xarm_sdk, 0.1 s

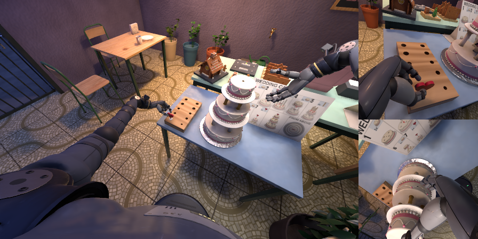R 677 -287 375, 16 91 -37, -4 -37 -93, 96, tips 15 -20 119, 21 113 120, 4 114 121, -12 114 117, -28 112 97. L 636 210 94, -23 -73 -64, -95 31 0, 10, tips 15 -30 124, 16 -66 125, 6 -43 73, -10 -40 65, -21 -39 59. Base. Head 13 52. Camera 124 17 710, 60 14 -78, 22 -97 0
right.set_servo_cartesian([676.8, -287.3, 374.7, -111.8, -1.5, -9.3])
right.set_gripper_position(850)
right.move_thumb(14.9, -19.9, 118.9)
right.move_index(20.9, 113.3, 119.9)
right.move_middle(3.7, 114.3, 121.1)
right.move_ring(-12.5, 114.5, 117.4)
right.move_little(-27.9, 112.0, 96.8)
left.set_servo_cartesian([635.5, 209.8, 94.1, -179.9, -50.0, -107.9])
left.set_gripper_position(87)
left.move_thumb(15.1, -30.0, 124.0)
left.move_index(15.5, -66.5, 125.0)
left.move_middle(6.0, -43.4, 73.5)
left.move_ring(-10.4, -40.1, 65.4)
left.move_little(-21.1, -39.1, 59.1)
base.move(0.0, 0.0, 0.0)
head.move(13.0, 51.7)

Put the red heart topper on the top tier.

right.set_servo_cartesian([676.8, -287.5, 374.6, -111.8, -1.5, -9.3])
right.move_thumb(14.9, -20.0, 118.9)
right.move_index(21.0, 113.5, 119.9)
right.move_middle(3.9, 114.8, 121.3)
right.move_ring(-12.5, 114.3, 117.6)
right.move_little(-27.9, 112.1, 97.0)
left.set_servo_cartesian([631.8, 199.6, 84.9, -180.0, -50.0, -107.9])
left.set_gripper_position(81)
left.move_thumb(15.1, -31.0, 123.9)
left.move_index(15.5, -64.5, 125.0)
left.move_middle(6.3, -43.4, 74.2)
left.move_ring(-10.1, -40.2, 66.1)
left.move_little(-21.3, -39.1, 60.0)
